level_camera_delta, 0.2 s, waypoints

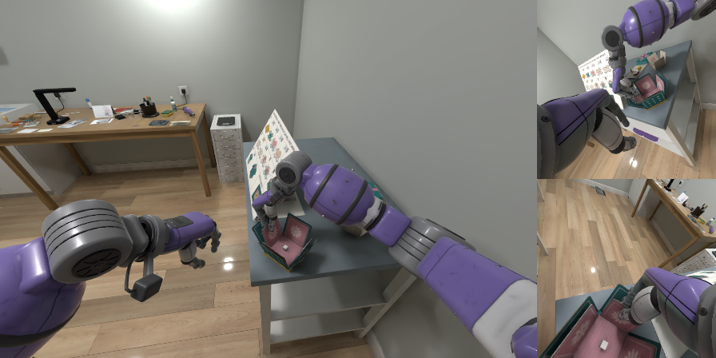R 1 467 385, 16 96 -22, -78 26 57, 0, tips 15 39 125, 21 52 126, 4 52 124, -13 51 121. L -129 374 234, 5 100 8, -52 9 -85, 11, tips 15 -28 124, 15 -65 126, 7 -43 74, -10 -40 66. Base. Camera 542, 0 60 80, 100 0 0

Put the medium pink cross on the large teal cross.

R500500500t500498500i500500500m500502500r500501500 L500500500500500500499t500501500i500500499m500500500r499500500
